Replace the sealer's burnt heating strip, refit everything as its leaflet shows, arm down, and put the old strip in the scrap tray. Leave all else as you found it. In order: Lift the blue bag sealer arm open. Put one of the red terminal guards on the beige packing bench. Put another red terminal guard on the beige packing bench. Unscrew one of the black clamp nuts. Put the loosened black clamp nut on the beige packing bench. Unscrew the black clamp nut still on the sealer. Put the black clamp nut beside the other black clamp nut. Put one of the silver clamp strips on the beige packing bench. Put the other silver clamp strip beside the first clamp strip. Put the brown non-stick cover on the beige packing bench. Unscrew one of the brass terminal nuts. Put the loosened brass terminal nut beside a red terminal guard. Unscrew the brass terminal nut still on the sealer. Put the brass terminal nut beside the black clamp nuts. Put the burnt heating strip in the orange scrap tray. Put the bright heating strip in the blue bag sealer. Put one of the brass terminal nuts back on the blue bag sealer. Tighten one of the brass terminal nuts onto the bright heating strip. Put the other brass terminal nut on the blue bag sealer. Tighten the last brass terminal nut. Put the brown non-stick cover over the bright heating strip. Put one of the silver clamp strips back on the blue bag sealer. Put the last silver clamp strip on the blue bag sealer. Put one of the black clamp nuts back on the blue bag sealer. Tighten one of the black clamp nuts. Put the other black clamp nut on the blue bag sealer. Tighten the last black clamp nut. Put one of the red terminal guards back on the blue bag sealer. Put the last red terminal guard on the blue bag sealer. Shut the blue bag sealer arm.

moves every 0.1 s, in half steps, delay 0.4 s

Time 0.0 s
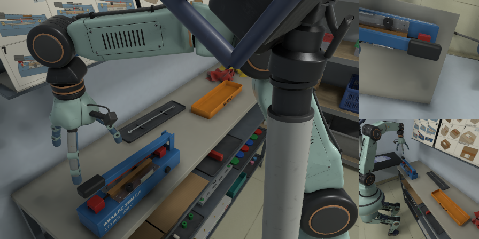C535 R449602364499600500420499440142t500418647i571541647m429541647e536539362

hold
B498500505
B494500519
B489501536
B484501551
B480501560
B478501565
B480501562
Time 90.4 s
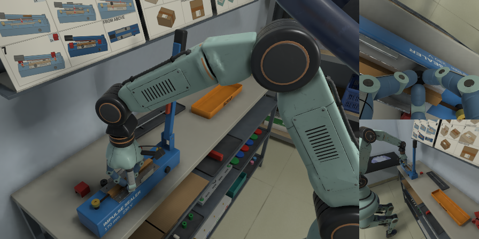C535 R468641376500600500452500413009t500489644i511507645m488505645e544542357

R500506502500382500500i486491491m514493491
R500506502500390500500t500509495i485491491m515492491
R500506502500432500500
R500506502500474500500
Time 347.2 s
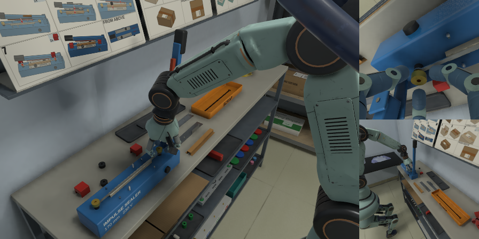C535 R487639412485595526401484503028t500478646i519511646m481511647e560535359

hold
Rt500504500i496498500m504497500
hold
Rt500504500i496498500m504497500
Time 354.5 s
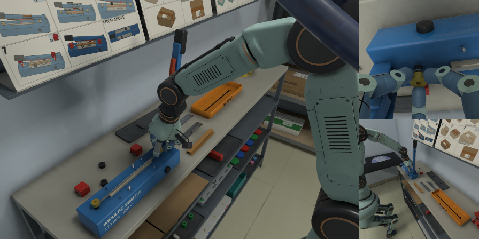C535 R486641413479595522404485476015t500484646i512507645m486508646e561535360

R496500502500594500500
R496504502498596500500m512490493
R496504504498594500500i482494490m513490492
R498504504500594500500
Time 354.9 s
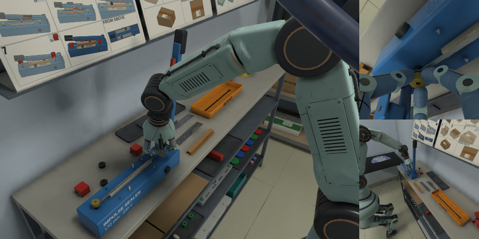C535 R486641413497595530410484541014t500485645i512504645m487510645e555537361

R498504504500596500500
R500504504498596502500
R501504506498594502500i483493490m514489491
R502504504498596502500
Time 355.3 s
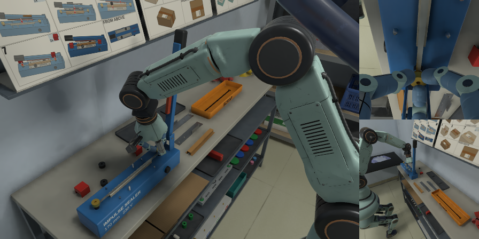C535 R485640413517595524459484590010t500486644i511505645m489507644e545543364

R502504504498596500500
R504504504500594502500
R504504502500574502500
R502504498498538502500
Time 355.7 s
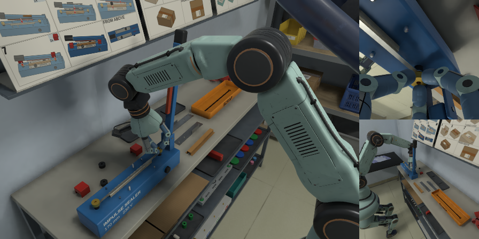C535 R485640413528596507528484595010t500486644i511506645m489507644e538550370

hold
hold
Rt500508496i486495492m510491493
Rt500503499i495498498m504497498
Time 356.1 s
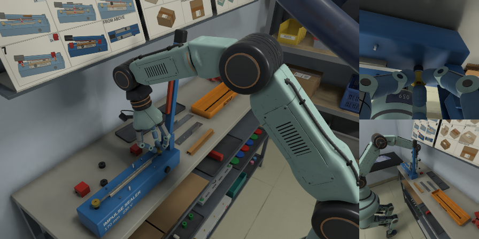C535 R485640414527596489580485558010t500486644i511506645m489507644e537554376

Rt500499500i501500500m499500500
Rt500497500i503501500m497502500
Rt500496500i502502500m496502501
Rm496501501
R500502500t500499500
Rm497501501
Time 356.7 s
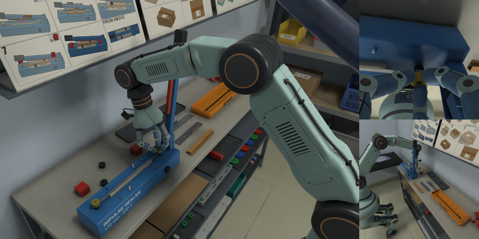C535 R485641414526596487582485555012t500486645i513506646m489508644e537554376

R500500500500492500500i500500499
R496492498500460500500
R490486497500424502500
R493488493500410502500t500499500i503502500
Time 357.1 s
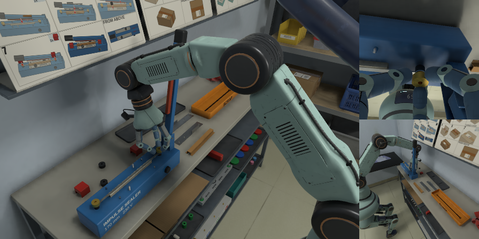C535 R485641414526596487582485555019t500482645i515508646m486509644e537554376

R499496492502406500500t500497501i503502501m498501501
R503500492502404500500i503502501
R503500492500406500500t500497501i502502501m497501501
R505500492500406500500t500498501
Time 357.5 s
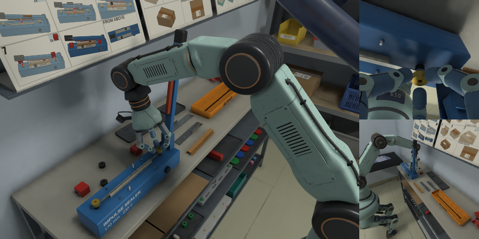C535 R484639414528596495563486577019t500482645i515508645m484510645e537553374

R507500493500406500500i501501501
R507498493500406500500t500499501
R506498497500406500500
R508500499500406500500
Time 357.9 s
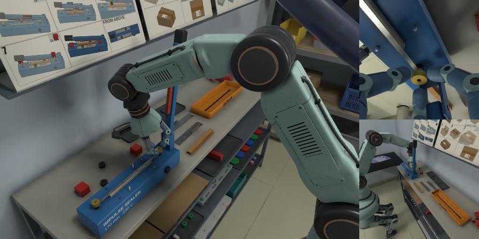C535 R485639412525596515497485599025t500480645i518510646m483511646e541547367

R510500499500406500500
R510500501500406500500m499501501
R508502503500406500500
R505508507498406500500
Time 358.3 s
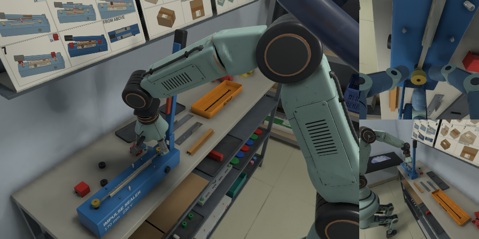C535 R485639412509596528433484573028t500478647i519511647m481511646e550540362

R501512508500412500500
R499510508500444500500
R500504502500480500500
hold
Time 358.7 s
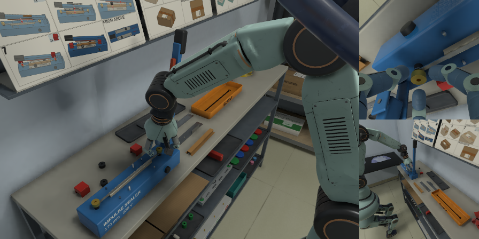C535 R487639412488595528402484511028t500478647i519511647m481511647e559535359

hold
R500500500500500500500t500505500i496497500m505497500
hold
Rt500505500i495497500m505497500
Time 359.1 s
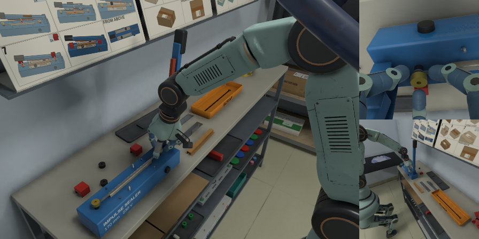C535 R487641413478595521406485470029t500478647i519511647m480512647e561535360

Rt500501499i498499499m502499499
Rt500505498i493497497m507496497
Rt500509496i489494494m512493493
R500500500500506500500t500507497i492495496m510494495
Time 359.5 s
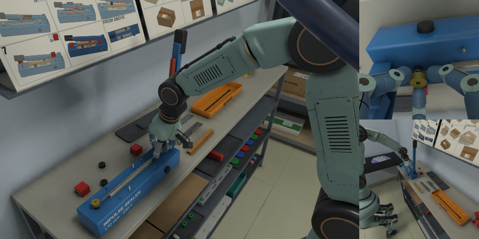C535 R487641413478595521406485470021t500482647i516509647m484510647e561535360

R500500498500540500500t500508496i491495495m511493494
R498500496500574500500t500509496i489493494m512492494
R496500496500590500500t500511495i487492492m514490492
R494500497500596500500t500512494i486491491m516489490
R494500497500596500500t500513493i484490490m517487489
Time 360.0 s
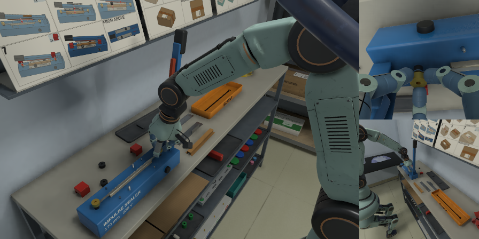C535 R486641413478595521405485471016t500484646i513508646m486509646e561535360

R494500499500596500500t500514493i483490489m518487488
R496500500500596500500
R496502500500596500500m514486490
R496504502498596500500m511487492
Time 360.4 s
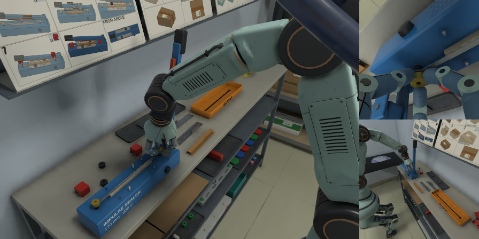C535 R486641413494595529407484532015t500485646i512507645m487509646e556537361

R496504502498596500500
R498504502498596500500
R498504502498596500500
R500504502500594500500t500514492i485488489m511486492
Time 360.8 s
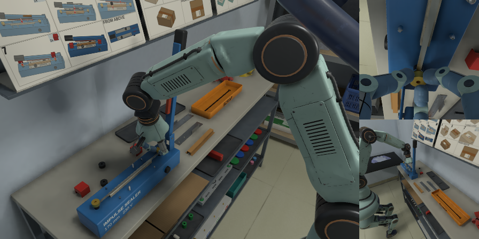C535 R486641413514595526451484585012t500485646i512507645m490509644e547542364

R500504502500596502500
R500504502498596502500
R500504502498588502500
R500504500498554502500i484488489m509485493
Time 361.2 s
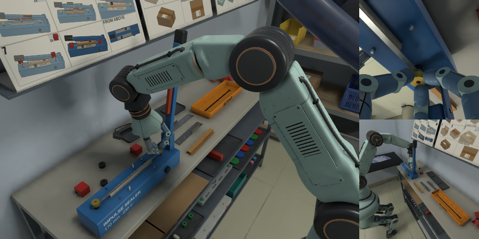C535 R485641413528596510519484597012t500485646i511508645m490509644e539549369

R498504498500520502500
hold
hold
Rt500511495i488490492m507489495
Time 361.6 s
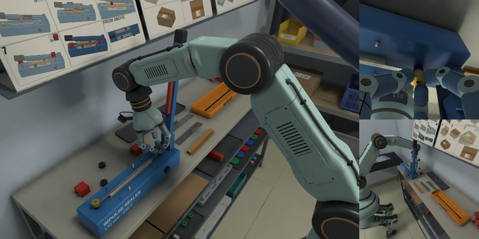C535 R486641414527596490577485562012t500485645i512507645m490509644e537553375

Rt500504499i496497498m502496499
Rt500499500i501501500m499500500
R498504498t500498500i502501500m498501500
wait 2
R498502498500494500500m498500501
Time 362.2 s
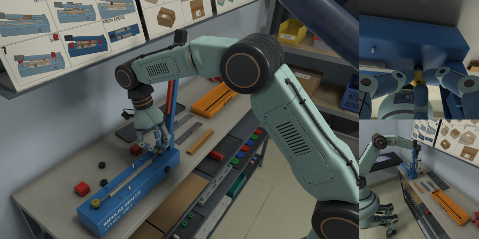C535 R486641414526596487582485555013t500484646i512508646m490509644e537554376

R494494497500460500500m497500501
R492488495500424500500
R495490493500408500500
R499496492500404500500t500499500i501500500m498500501
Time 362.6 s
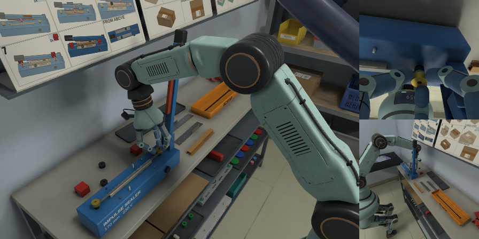C535 R485641414526596488582485555016t500483646i514509646m490510644e537554376

R501498492500406500500t500498500i502501500m497500501
R503500492500406500500i503501501m497500502
R505500492500406500500t500498501m497500502
R507498495500406500500m498500501
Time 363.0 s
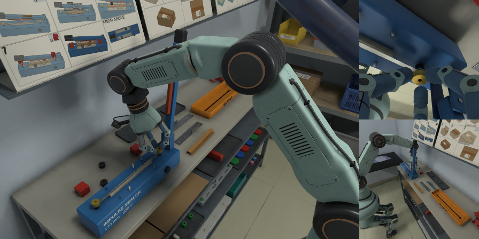C535 R484639413529596503540485590018t500483646i514509646m487510645e537552372

R507498495500406500500
R509500495500406500500m499500500
R508500497500406500500
R508500499500406500500
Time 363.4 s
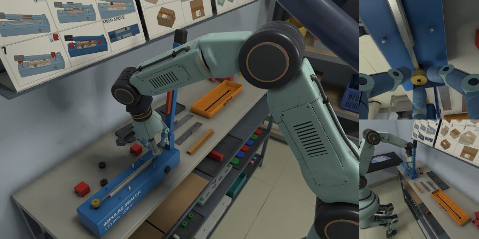C535 R485639412520596522471484594023t500480646i517510646m484510647e543545366

R510500501498406500500
R510502503498406500500
R505508507500406500500
R501514508500412500500
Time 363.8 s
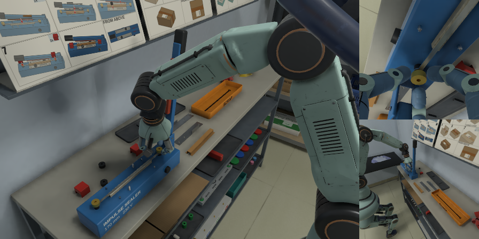C535 R486639411501595530416484552024t500480647i517510646m483510647e553538361

R499510508500446500500
R500502504500480500500
hold
hold
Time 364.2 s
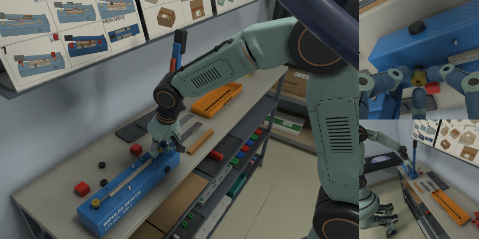C535 R487640412481595524402485485024t500480647i517510646m483510647e561535359

Rt500505500i496498500m505498500
hold
Rt500505500i496498500m504498500
Rt500503498i496498498m505497497
Rt500507496i492495495m510494494
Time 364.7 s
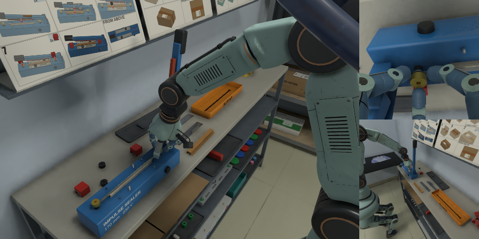C535 R487641413478595520406485469024t500480647i517510646m482510647e561535360

Rt500508495i491494494m512493493
R500502498500506500500t500510495i490494494m513493493
R498500498500540500500m513493493
R496500496500576500500t500510495i489494494m514492492
R494500495500592500500t500511494i487494492m515489490
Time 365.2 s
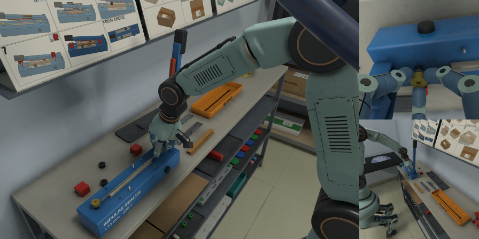C535 R487641413478595520406485469016t500484646i513507646m485508646e561535360

R494500497500594500500t500512493i484494491m517487488
R494500499500596500500t500513493m517486488
R494502499500596500500i483495491
R494504501500596500500i484495491m513490492
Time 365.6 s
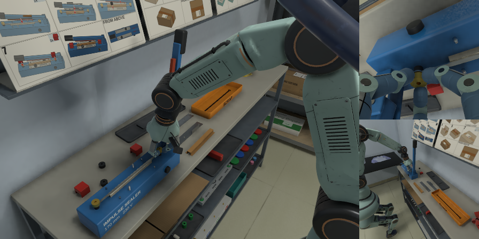C535 R486641413487595527401484506014t500485645i513505645m487510646e560535360

R496502504500594500500
R498502504498594500500
R497504506498596500500
R497504506498596500500
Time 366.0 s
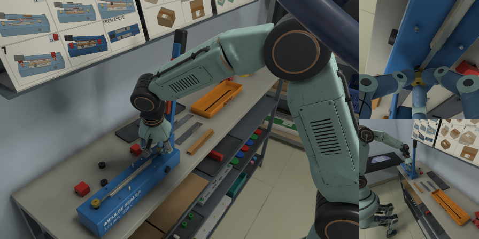C535 R486641412507595529430484570011t500486645i511506644m488507644e552539362

R499504506500594500500
R501504506500594500500
R502504504498594502500
R504502504498594502500
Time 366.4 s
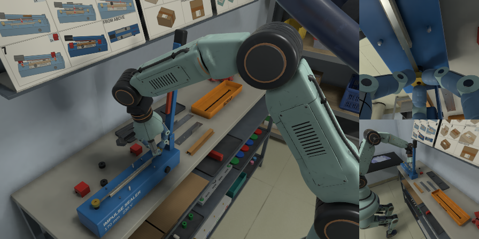C535 R485641413524596517493484598010t500487645i511506644m488507644e542546366

R504502504500590502500
R504502500500556502500
R502502498498520502500
hold
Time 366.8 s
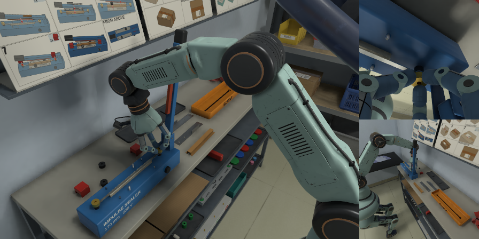C535 R485641414529596497559485579010t500487644i511506645m489508644e537552372

hold
Rt500508496i488495493m510491494
Rt500503499i496498498m503497498
Rt500499500i501501500m499501500
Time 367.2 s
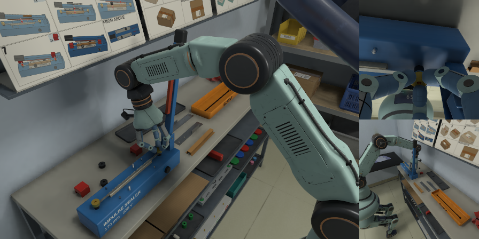C535 R485641414526596487582485555010t500487644i511506645m489507644e537554376

Rt500497500i502502500m497502500
Rt500496500i502502500m496502501
hold
Ri501501500m497501501
hold
R500500500500492500500
R496492500500460500500
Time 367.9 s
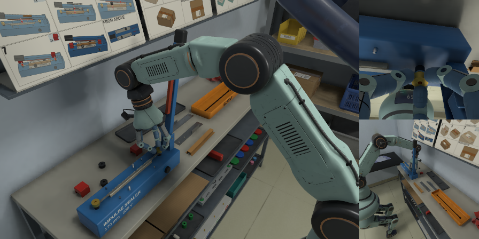C535 R485641414526596487582485555016t500484645i514508645m487509644e537554376

R492486497502426500500
R493490493502410500500t500498501i502501501m498500501
R499496490500406500500t500497501i503502501m497501501
R501498492500406500500t500497501
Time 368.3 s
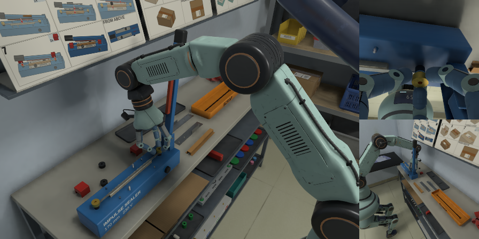C535 R485641414526596487581486557020t500482645i515509645m485510645e537554376

R503500492500406500500t500497501i502502501m498501501
R505500492500406500500
R507500495500406500500m499501501
R507500495500406500500i501500500
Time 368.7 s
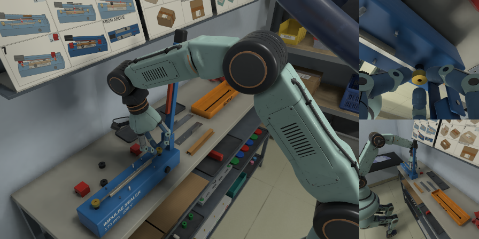C535 R484639413528596506532485593022t500481646i517509646m483510645e538550370

R509500495500406500500
R508498497500406500500
R510498499500406500500
R510500501500406500500
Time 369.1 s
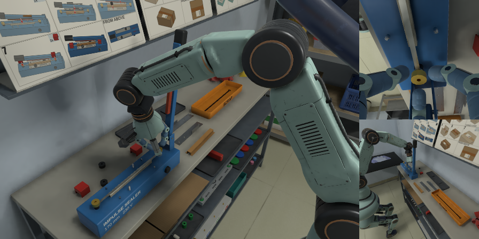C535 R485639412518596523463485592027t500478647i518511646m481511646e545543364

R508502503500404500500
R505508507500406500500
R501514508500412500500
R499510508500446500500
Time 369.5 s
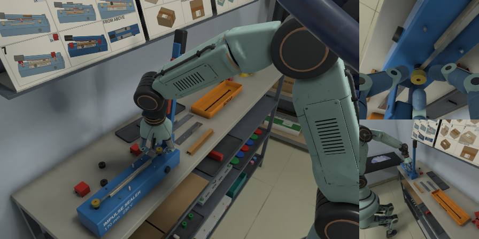C535 R486639411498595530412484545028t500478647i519511646m481511647e555537360

R500504504500480500500
hold
hold
Rt500505500i496498500m504497500
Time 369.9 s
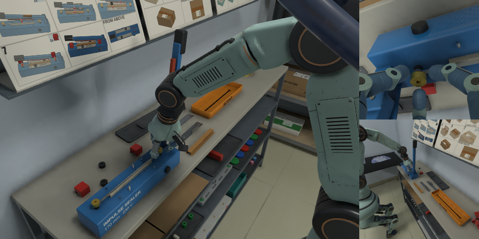C535 R487641412480595522404485478028t500478647i519511646m481511647e561535359

hold
Rt500505500m504497500
Rt500504500i496498500m504498500
Rt500503499i497498499m504497498
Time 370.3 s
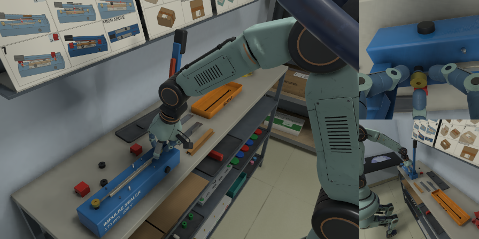C535 R487641413478595521406485469028t500478647i519511646m481511647e561535360

Rt500506497i493496496m509495495
R500500498500506500500t500506496i493496495m510494494
R498500498500540500500t500508496i491495495m511493494
R498500496500574500500t500509496i490494495m512492493
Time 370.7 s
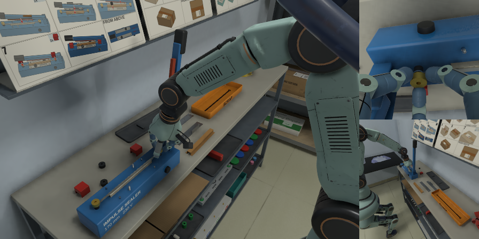C535 R487641413478595521406485470019t500483647i515509646m484509647e561535360

R496500496500592500500t500510495i489494494m514490492
R494500497500596500500t500512494i487492492m516489490
R494500497500596500500t500513493i485491491m518488488
R494500497500596500500t500514493m518487488
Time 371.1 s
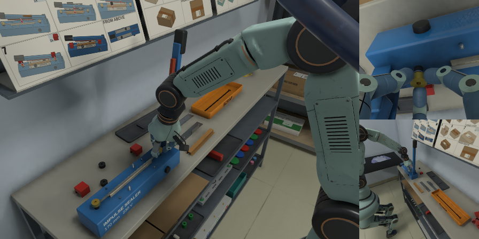C535 R486641413482595524402484489016t500484646i513508645m486509646e561535360

R496500500500596500500i485491491
R496500500500596500500m513486491
R496502502498598500500
R496502502498598500500i485490490m511486492
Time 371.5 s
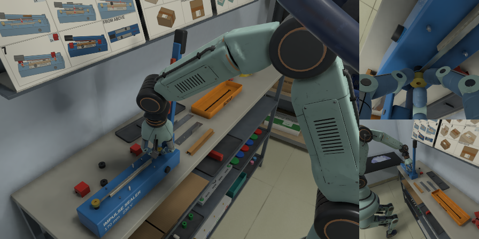C535 R486641413502595530418484555014t500485646i512507645m487510646e554538361

R498502504500596500500
R498502504500596500500
R500502504500596502500m510485492
R500504504498594502500
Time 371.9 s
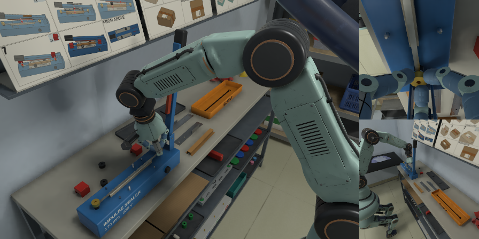C535 R486641413521596521475484596012t500485646i512508645m490509644e544544365

R500504502498594502500
R500502502500588500500
R500502500500556500500i485489490m509485493
R500502498500520502500
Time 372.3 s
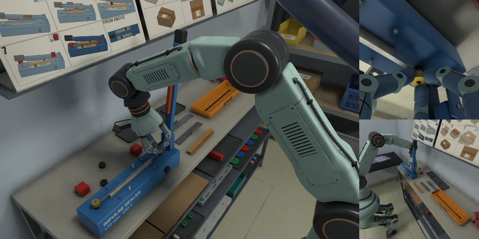C535 R485641414529596502544484588012t500485646i512508645m490509644e538550371

Rt500514492m508484493
hold
Rt500511494i488492492m508492495
Rt500504499i496497498m502496499
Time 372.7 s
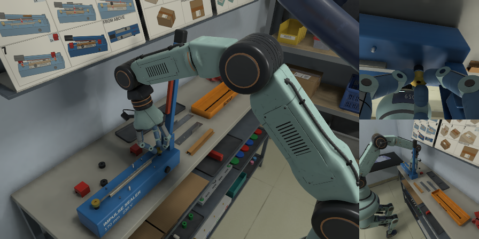C535 R486641414526596488582485556012t500485646i512507645m490509644e537554376

Rt500499500i501501500m499501500
Rt500497500i502501500m497501500
hold
hold
R498500500500494500500
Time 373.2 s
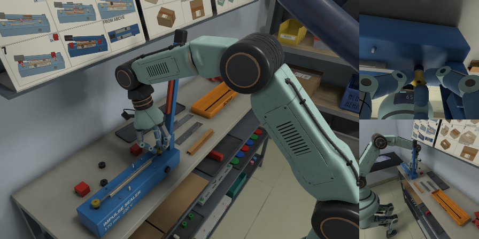C535 R486641414526596487582485555013t500485646i513508646m491509644e537553376

R494494499500460500500m499500501
R492488497500424500500
R495490493500410500500
R499496492500406500500t500499500i501500500m498500501
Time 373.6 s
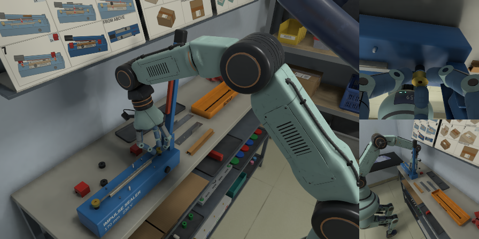C535 R486641414526596488582485556018t500482646i515510646m488510644e537553376

R501498492500406500500t500498501i502501501m496500502
R503498492500406500500
R505498492500406500500m497500501
R507500493500406500500
